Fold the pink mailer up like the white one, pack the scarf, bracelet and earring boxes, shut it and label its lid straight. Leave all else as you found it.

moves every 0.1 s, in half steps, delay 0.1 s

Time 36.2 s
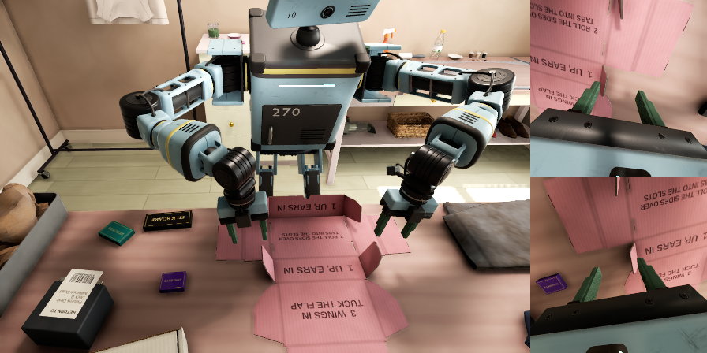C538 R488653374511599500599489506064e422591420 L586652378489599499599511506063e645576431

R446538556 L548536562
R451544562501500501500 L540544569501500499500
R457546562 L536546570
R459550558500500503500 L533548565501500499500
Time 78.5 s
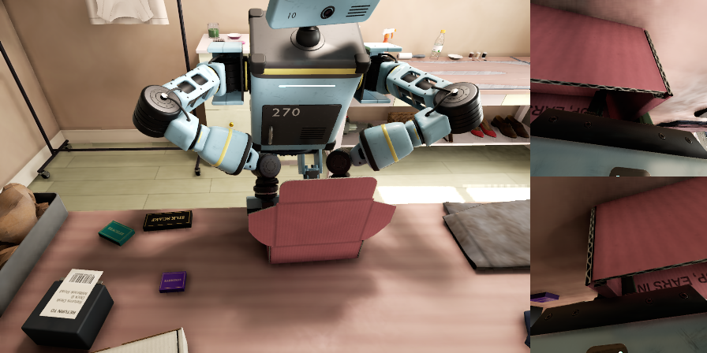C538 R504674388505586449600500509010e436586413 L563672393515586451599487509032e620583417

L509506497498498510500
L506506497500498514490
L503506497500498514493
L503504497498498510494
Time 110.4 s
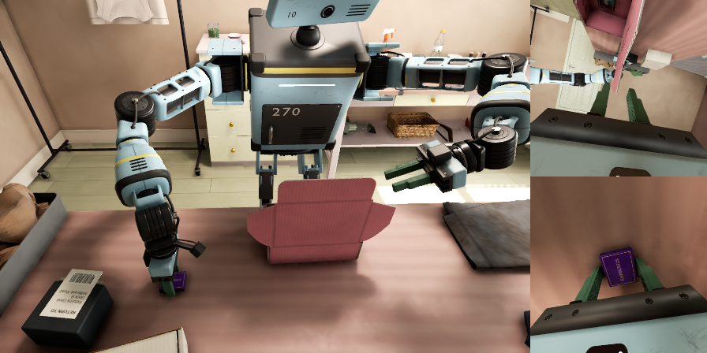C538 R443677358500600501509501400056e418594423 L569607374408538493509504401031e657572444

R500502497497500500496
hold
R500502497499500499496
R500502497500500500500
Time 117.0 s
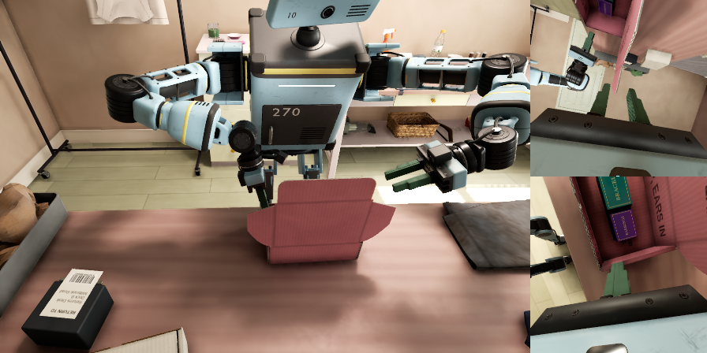C538 R502654404527595481502480402000e414583427 L569607374408538493509504401031e657572444

R500516500 L479508498500500500496
R500530500 L458516496503502500491
R499530499 L449518496
R499520499 L452516496503502500469
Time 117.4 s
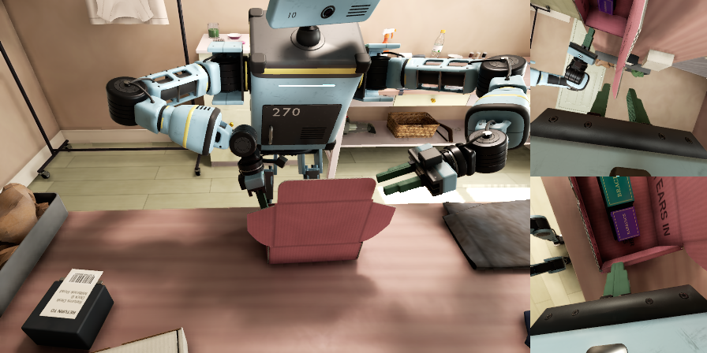C538 R502658404527594481503480402000e414586426 L562609373408538494508505400031e654572440

L470510498
hold
hold
hold
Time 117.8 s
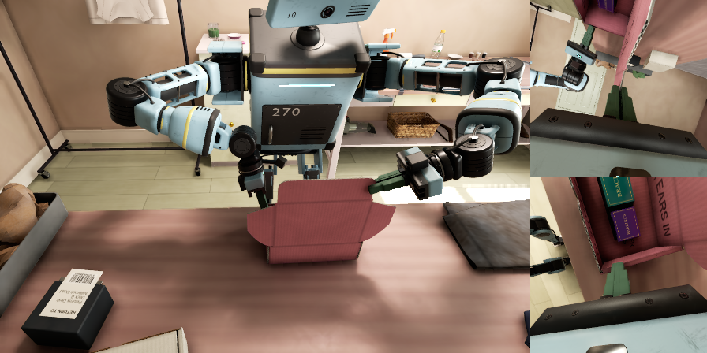C538 R502658404527594481502480402000e414586426 L558610373407538495508506400002e652573438

hold
L500500500499500501500
L501500501489500500500
L500500506476500498500
L500502508462500497500
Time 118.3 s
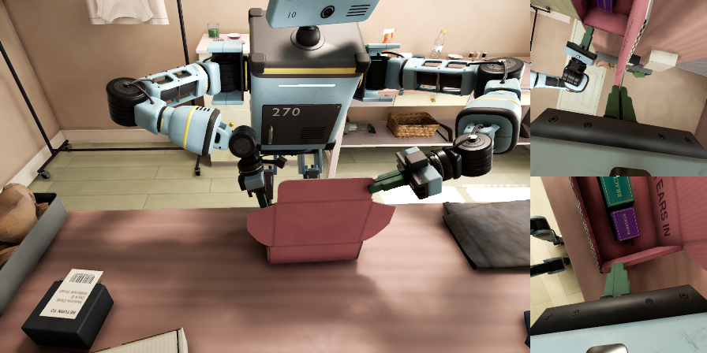C538 R502658404528594481502480402000e414586426 L558610374408538493508499400002e653573439

L500504511449500496500
L500506514441500495500
L500508514435500495500
L501512513434500497500
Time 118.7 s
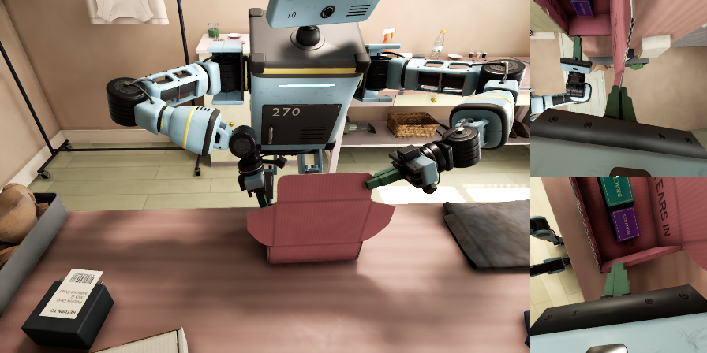C538 R502658404528594481502480402000e414586426 L558611377409535479507461408002e660578446

L500514511435500495500
L501516510435498495500
L500518508434498494500
L501518504437500494500
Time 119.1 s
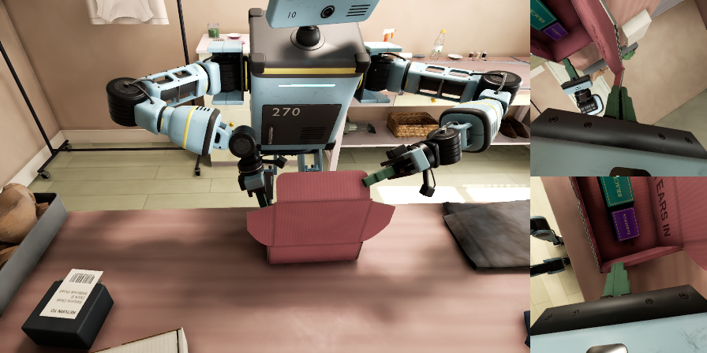C538 R502658404528594481502480402000e414586427 L557613380410523464505422437002e665591452

L500518503437500494500
L500520503437500494500e499588525
L500520500435498495500e492592527
L500520497438498495500
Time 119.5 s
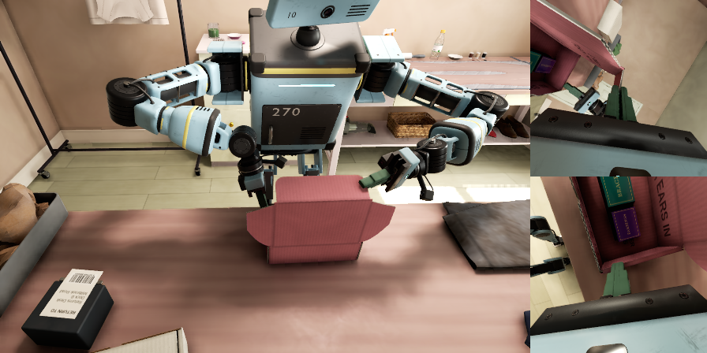C538 R502658404528594481502480402000e414586427 L557617382410508457502402480002e665610457

L500518494439498494500
L500516494441500495500
L500516492442500497500
L502514490446498496500
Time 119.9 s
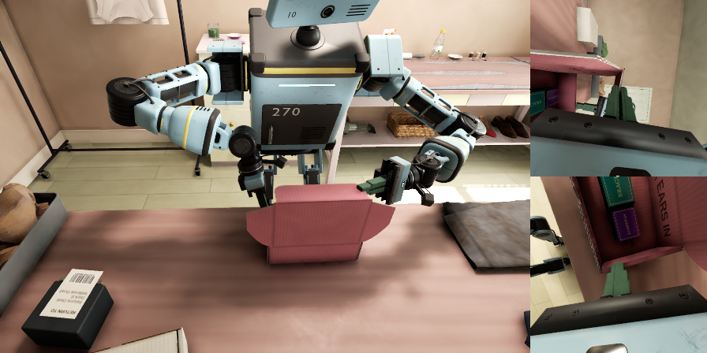C538 R502658404528594481502480402000e414586427 L557621382410491458498403524002e658630463

L503510492453498497500
R497518500 L502508493463498499500
L502504493475498499500
L502502493486498500500
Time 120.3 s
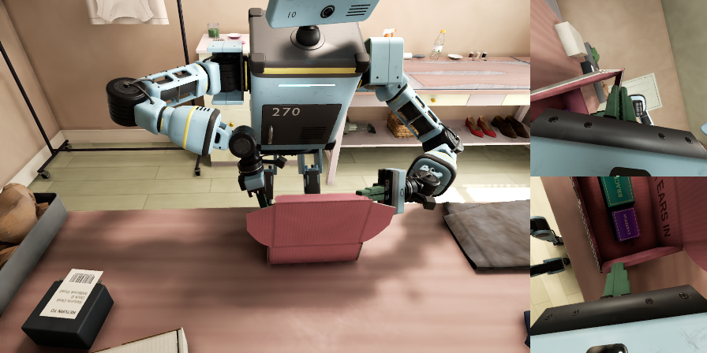C538 R502658404528594481502479402000e414586427 L558624381410481462496415552002e651641465

L502500496
L500494500516498502500
L500486503539498504500
L500482506556500505500
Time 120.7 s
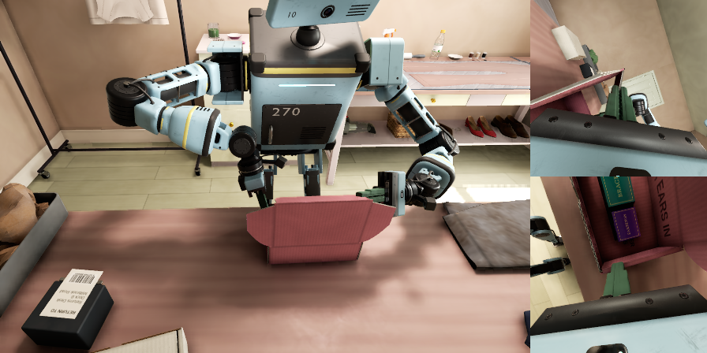C538 R502658404528594481503479402000e414586427 L557623381410482460496412547002e654637464

L500480506565502505500
R497512500 L500480503569502506500
R497504500 L501482501568500505500
R497492500 L501482499565500505500e523398472
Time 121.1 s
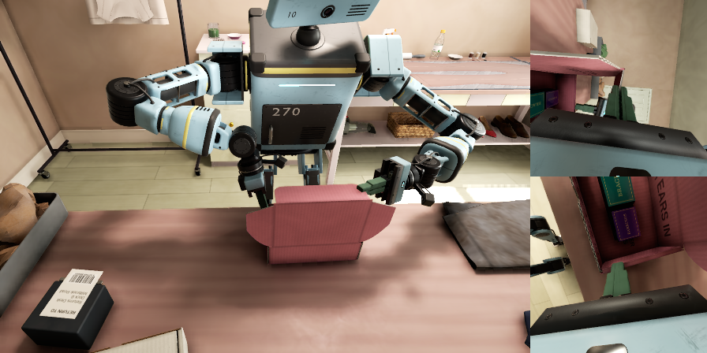C538 R502658404527594481503480402000e414586427 L557619382411500455500400500002e664614458

R497474497e499478501 L501484499559500505500e511412476
R493454490502500496510 L503488497548500504524e506424480
R480444472509498489509 L503492497524498502500e502458490
R466442452516496482518 L508498503e504488504
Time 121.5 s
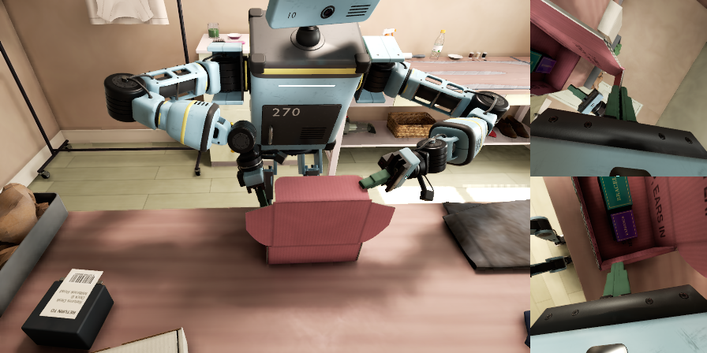C538 R501651402529594483502482402006e411581430 L558616381410514458503407462002e665599454

R461442444519494477500 L524496511500500500500
R459442442521492475514 L542494515499502499500
R462444442521492475500 L552494517493508496500
R465450440519494477505 L551496513483516491504
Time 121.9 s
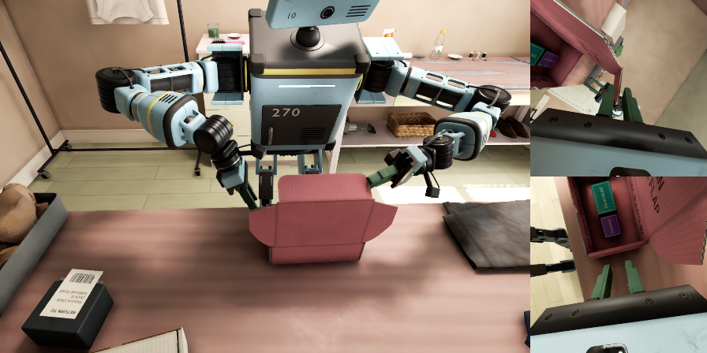C538 R492638390546589498505496400027e405582436 L564615384410515459502407462026e669598461

R475460441515496483500 L534500507471524484500
R488468440510496490500 L518502502462532478500
R499476441504498496500 L513504499460536475500
R506486445 L513506496458536473500
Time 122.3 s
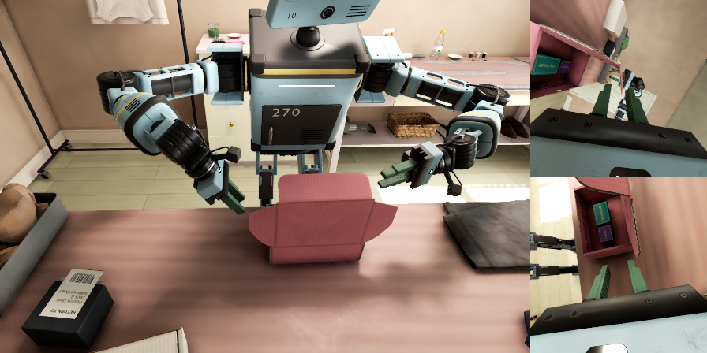C538 R487629376555583509508505400032e410582430 L571614385406520474483402486027e669600461

R507492458e528488477 L514506495460534475500
R507494472e520490484 L514506495461536473503
R503496486 L514506492460536475500
L514508492460536475500
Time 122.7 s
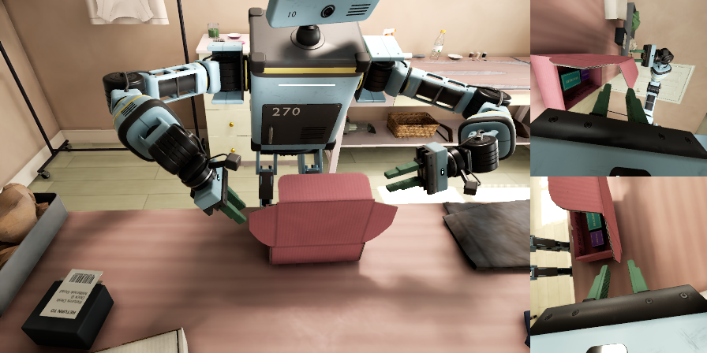C538 R489627368555583509508505400032e415581426 L574616384406534491465409523030e665599454

L516504491460534475500
L516506491460534475500
L517508489460536475500
L517508489460534475500
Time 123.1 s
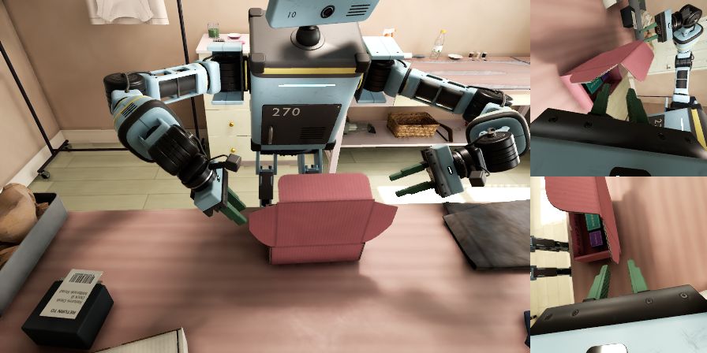C538 R489627368555583508508505400032e415581426 L578617382413550503461429559030e661596447

L517508489460534475500
L517508489461534473500e486476480
L516508488461534473500
L514508489458536473503
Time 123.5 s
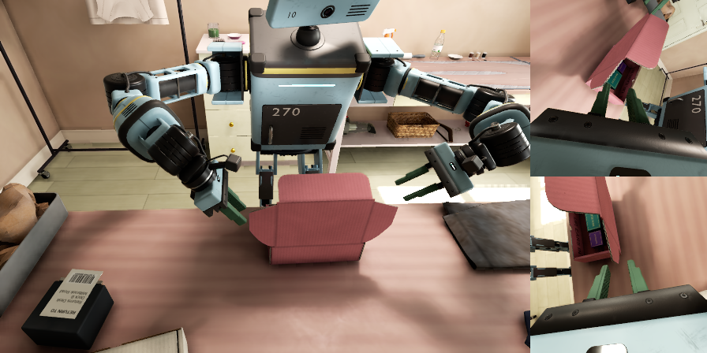C538 R489628368555583508508505400032e415581426 L582619379427568506469459586030e658592443

L513508490460536475500
L512510489464532476500
L505518487472524482500
L495524489482514490500
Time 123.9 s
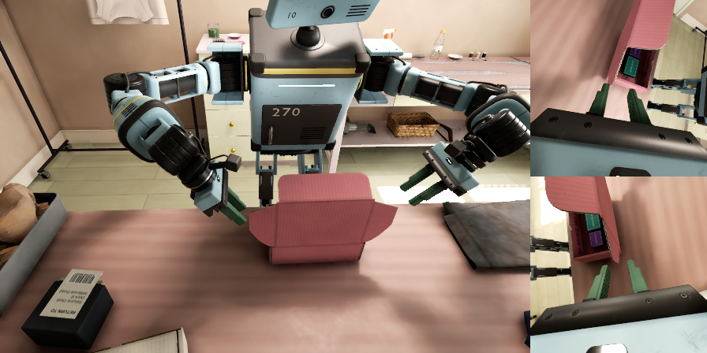C538 R489627368555583508508505400032e415581426 L584621377441581501488490599033e656590441

L487526493493506496500
L487520498
L492512500
hold
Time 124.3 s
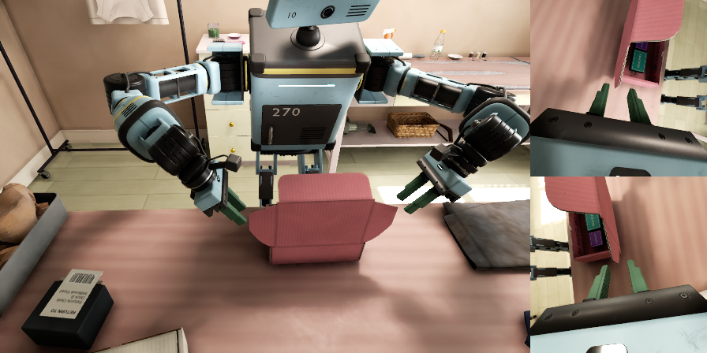C538 R489628368555583508508505400032e415581426 L582626375444583500492495600033e655592440

hold
R508506509497502500497 L489518500499500501496
R518514516494502500494 L479534501497500500492
R524526513496502498500 L476540501
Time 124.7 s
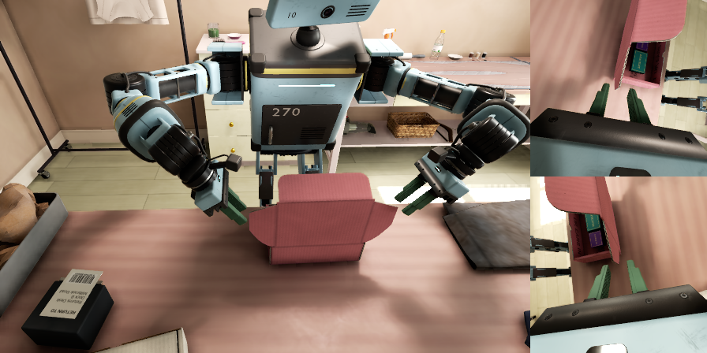C538 R490628369555583507507503400026e414581427 L580629375444583499492496600025e655594439

R525534504499502499496 L476536498497500500497
R527540502500500500500 L477540499
R527538502500500500478 L479536498497500500478
R516524502 L486522500
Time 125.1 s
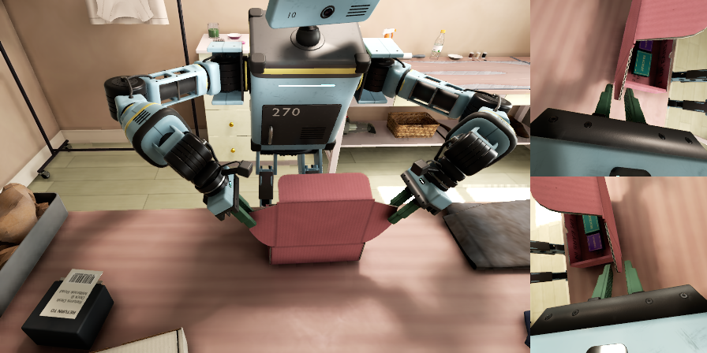C538 R496636371556583505507502400016e416585425 L575637375444583498493497600015e653597438

hold
hold
L499502501500498500500
R501502501497506500500 L499502501500492500500e507490504
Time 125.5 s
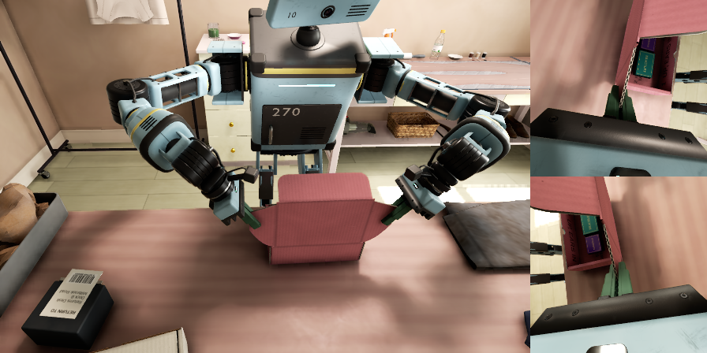C538 R497638371556583505506502400002e416585425 L574639375444583497492499600002e653597438

R500502503497516500500 L498502504497484500500e514490512
R503502503497534500500 L496502504497466500500
R504502502497552500500e477474525 L494502503500450500500
R506502500497558500500 L493502501500442500500
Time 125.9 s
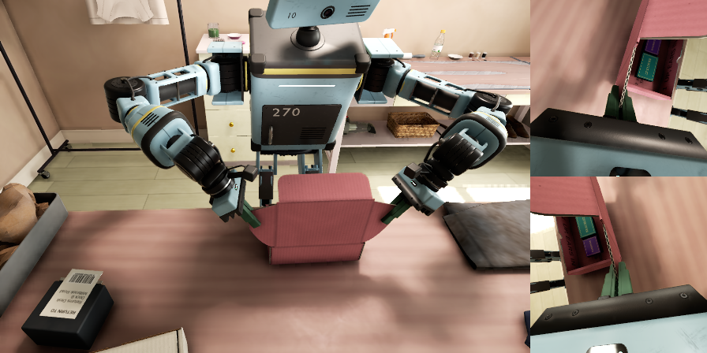C538 R497638372556583494488501401002e412582429 L574639376446583485474500596002e657595442

R508502500499560501500e494458511 L490502501500440500500
R510502502500558500500 L489502500503442500500
R513502499500558500500 L487502498501444499500e493512490
R514502498500556500500e516488488 L486502494501444499500e482520481
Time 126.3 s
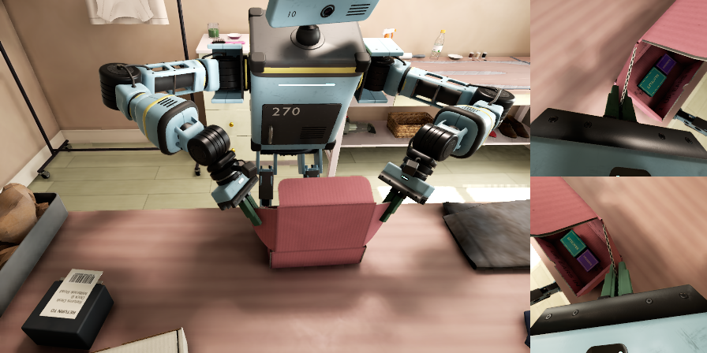C538 R499638372547583471447500415002e411575431 L572638376457583463435500576002e658594442

R517502495500558500500e522502479 L485504492501442499500
R519502493500560500500 L483504491501440499500
R522502491500564500500 L482504490501436499500
R524502488500566500500 L479504487503436500500
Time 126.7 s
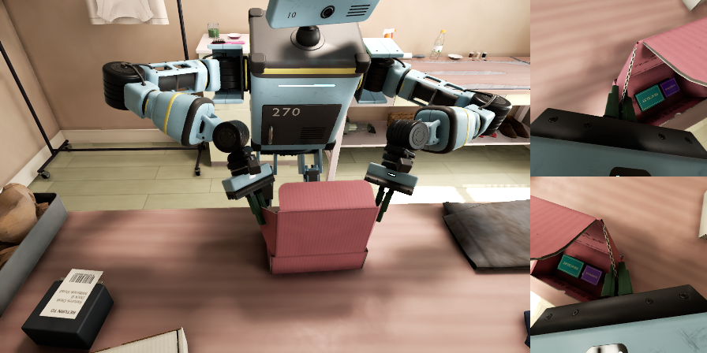C538 R502638372530583453415500447002e418575425 L569638375477583448409500541002e650597435

R524504488499562499500e569496454 L481504485500438500500
R522504488496556498500e569494460 L481506485497442500500e434498453
R517506492492548497500e560500468 L485508490493450501500e443492463
R514508498486540497500 L487510495487460501500
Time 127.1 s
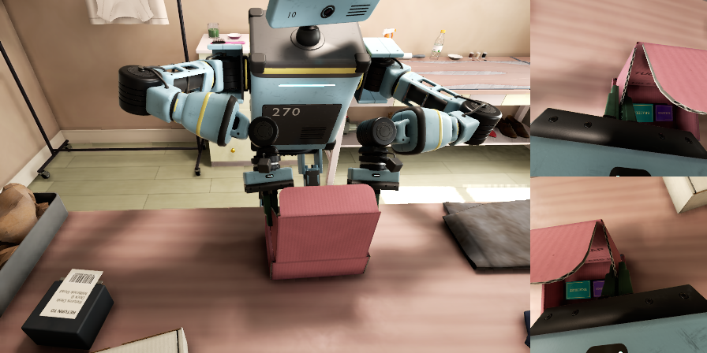C538 R507638370506582442401500489002e432574416 L564639373502581442400500497002e637597425

R510512505480526497500 L491514503482474501500
R502514511477512496500 L497516511477490499500
R499516517475502499500 L501518516476498498500
R499518517472500499500 L502520517473498498500
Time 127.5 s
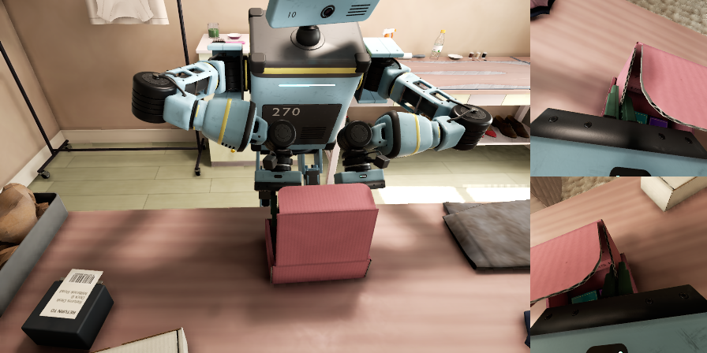C538 R508640372498571429400503505002e436579413 L563640374511570430402498482002e633600424

R498520516470500498500e512526492 L502522517470498498500e497514500
R498520516470500498500 L501522516472500499500e494504497
R497516514476498501500 L498520516476502498500e483466485
R501514513480494502500e527488491 L500518514482506498500e464412473
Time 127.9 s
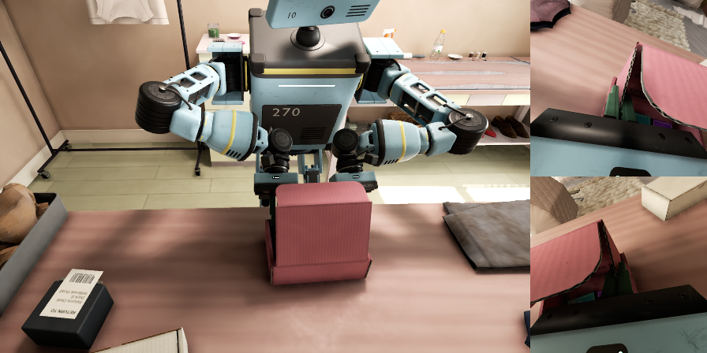C538 R508644375500552415400505504002e439585412 L562644378512552415402496483002e631600422

R497512508484492504500e547444489 L504516510487508495515e456392473
Re536450494 L507510504494508497500e472432488
L507500507501504499500e496468498
L501488524511502500500e507482504
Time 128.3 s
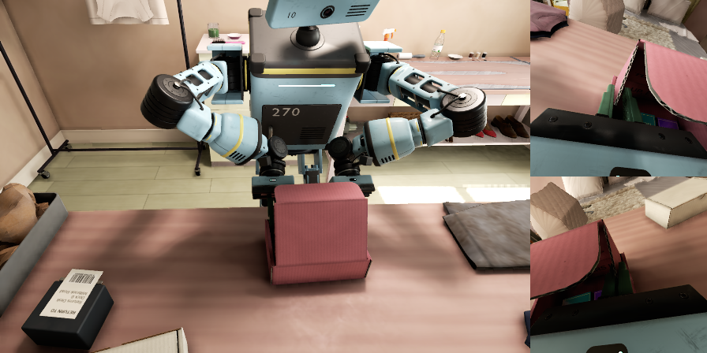C538 R507646377503544410400504499002e445577410 L563647380509544410401497489017e625584419

L497476541521500499503e511472506
L500466555537500498500e521454513
L507458560544508489505e526438522
L513450546539520471500
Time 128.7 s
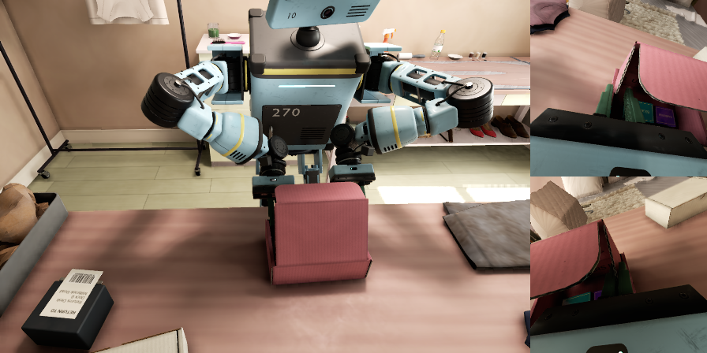C538 R507646377502544410400504499002e445577410 L563641389509561421401501490025e629575422

L515448530535528459505
L515446522534534454500
L509444516535538456505
L498448507538538462500
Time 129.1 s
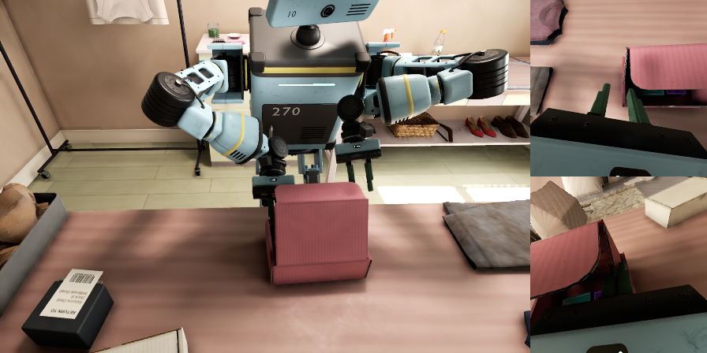C538 R507646377502544410400504499002e445577410 L566629396514576437406531516035e631559427

L483450497539542466506
L468454486541544470500
L454458477539546474506
L447464470540548481500
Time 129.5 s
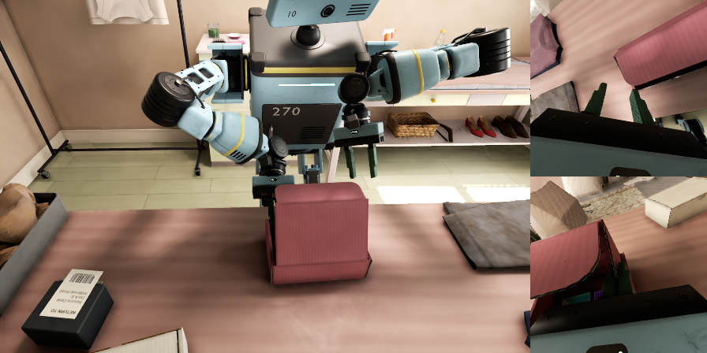C538 R507646377502544410400504499002e445577410 L561618395518588457427541554047e625552428

L442474467541552486506
L440492466540554493500
L439508464537554501507
L437520463534556507500
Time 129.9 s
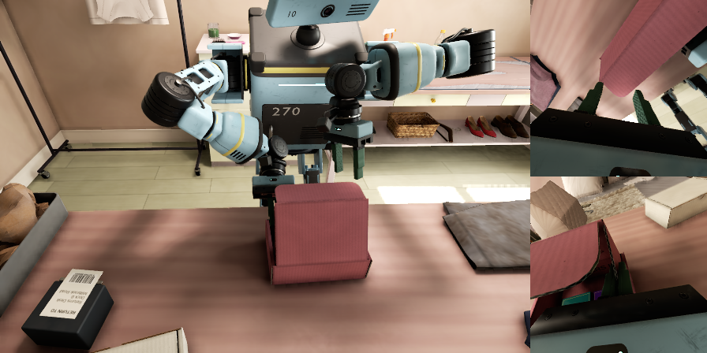C538 R507646377502544410400504499002e445577410 L548614388513597480458524587059e613557422

L440524466528552512503
L453522473519540512500
L471514484511526509500
L486506491505514506500
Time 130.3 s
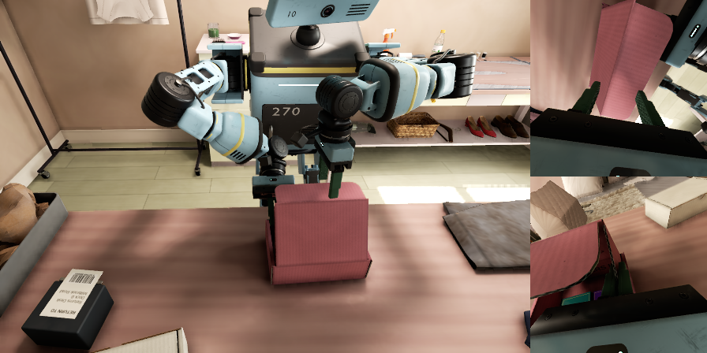C538 R507646377502544410400504499002e445577410 L537619381502600496489504599063e605565417

hold
hold
L500500500
hold
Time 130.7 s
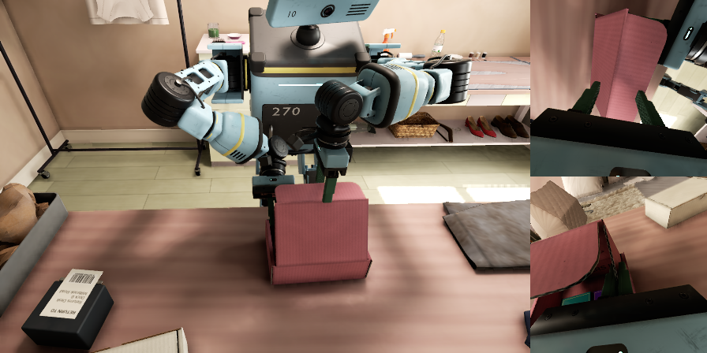C538 R507646377502544410400504499002e445577410 L536619380500600498493502600063e605566417

hold
R499502499
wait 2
L500510497500498500500
L500522494500496500500
L499530496e497508497
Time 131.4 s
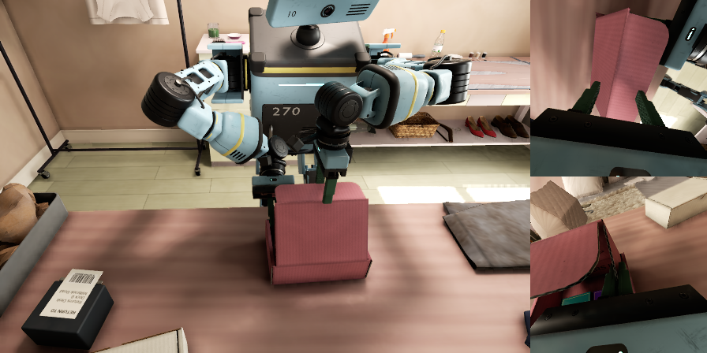C538 R507646377503544410400504499002e445577410 L536621380500600498492502600063e605567417

L500534497500498500495
L500532497
L502532493500500500490
L502532490
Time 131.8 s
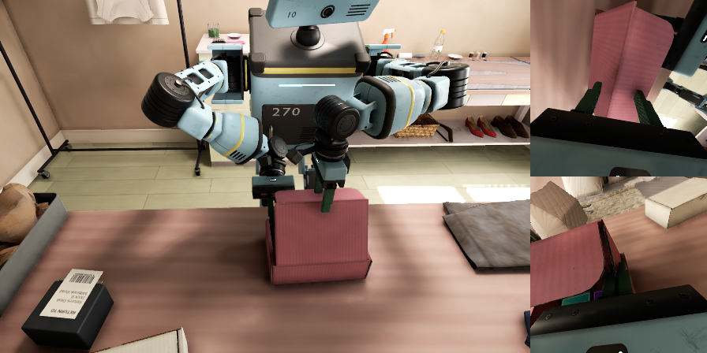C538 R507646377502544410400503500002e445577410 L536628379500600498491502600050e604570416

L500530489500500500488
L500528489
R501500499501500499515 L502528487500500500489
L502530484
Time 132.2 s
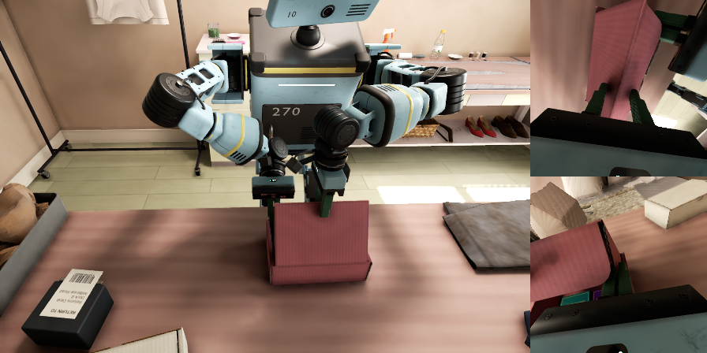C538 R507646377502543410400503500002e445577410 L536631378500600498491502600039e604572415

R503498503 L502530482
R505484517507498499500
R503474535517498501504e490468510 L503524494
R490468551535500502500e472444520 L503516497
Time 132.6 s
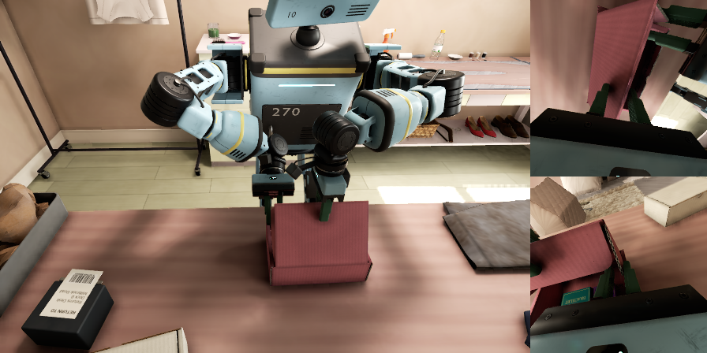C538 R507644381502550413400502499021e444575411 L536633376500600498491502600033e603573415

R477462554551502504506 L503514497500498500495
R445468535558500506500
R419472507555498506504 L501506499499500499500
R418480497546488509500e402466573 L500508503496500498500
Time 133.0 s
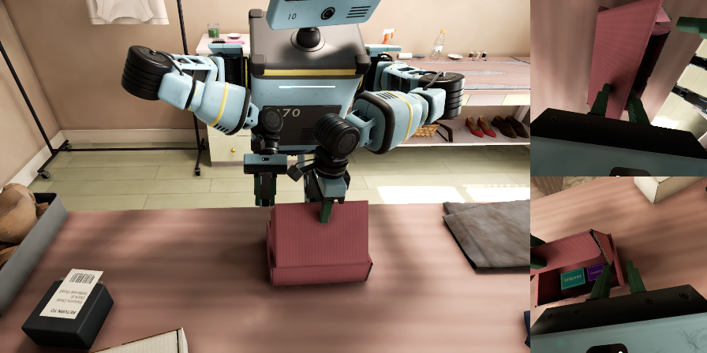C538 R496638388499580439400498499031e427562422 L536634375500600497491503600030e603574415

R432482498534474512500e424482563 L500514508489500500495
R448486497522458518500e436510549 L499522517479500498500
R456492500512448522500e449520539 L501530524469498496500
R459490500508444523500 L499536528459498494500
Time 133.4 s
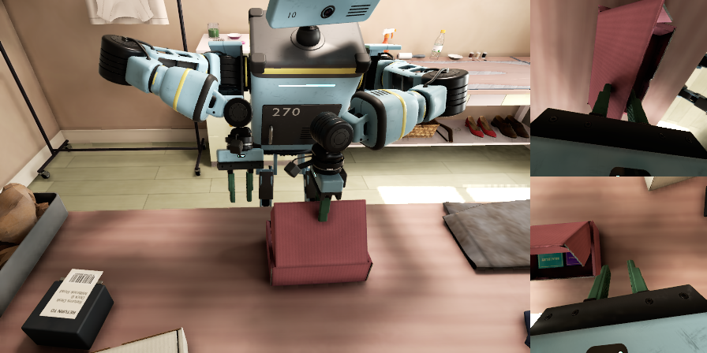C538 R484634388503590456405489470031e412562434 L536638379502598481491519598027e606571416

R459490500508442523503 L499540528455500496500
R459492500509442522500 L499542528456500497500
R459492500509442522500e466522532 L499540523459500497500
R459492500506442521500 L499538517463500496500e470506495
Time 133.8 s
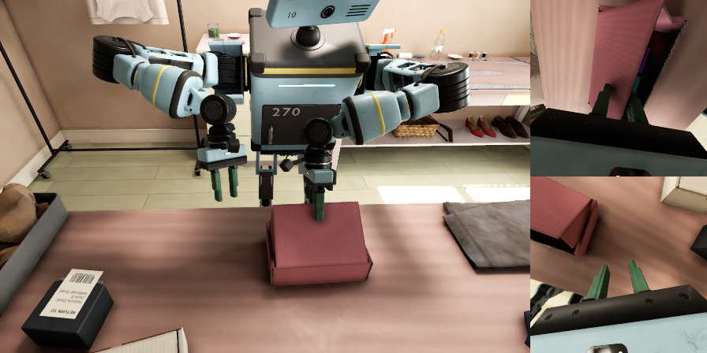C538 R475632388507593464430479432034e404565442 L535646384505586449492551585027e605570416

R458492502508440523500 L500534514469500496500e465510495
R459490503508442523500 L501524510479500498500
R459492503509442522500e481522518 L500518506486500500500
R458494502509442522500 L500510503
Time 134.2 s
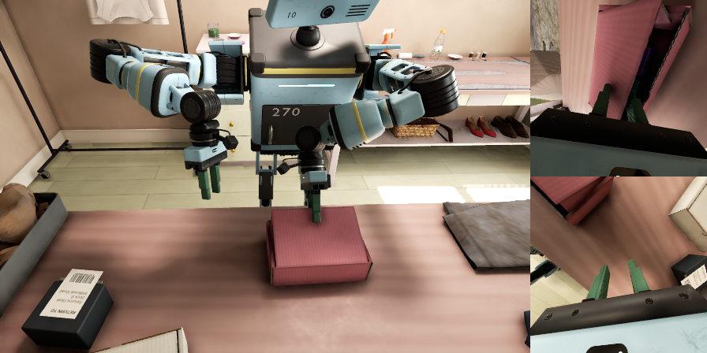C538 R466630389506596473470476408034e400568447 L535651386506574433493567574027e599572415

R458494502508444520500
R467492500505456517500 L501502501500500500500
R479494501504470513500
R489498500503482506500
